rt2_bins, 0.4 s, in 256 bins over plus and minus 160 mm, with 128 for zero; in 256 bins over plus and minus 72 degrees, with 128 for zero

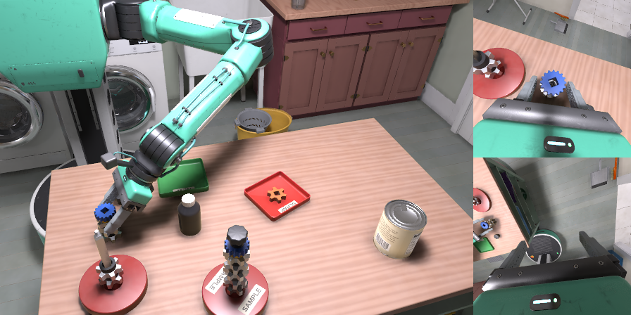R 636 -257 409, 0 0 -100, 0 -100 0, 110. L 636 163 66, 17 -65 -74, -97 -25 0, 62. Base. Camera 1256 330 737, -75 14 -65, 17 98 2

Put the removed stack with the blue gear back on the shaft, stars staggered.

0 128 128 128 128 128 128 0 128 127 97 128 128 128 112 128 128 128
